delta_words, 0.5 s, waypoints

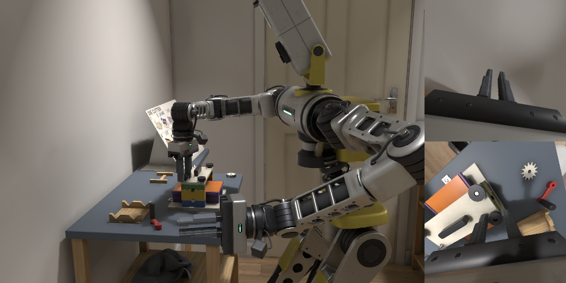R -99 397 1311, -1 100 0, -48 0 -88, 33. L -62 342 784, -99 0 -12, 0 -100 0, 13. Base. Camera 511, -1 21 98, 100 2 0

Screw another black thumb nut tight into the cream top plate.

R right 0 ccw 68 L right 0 B500500500
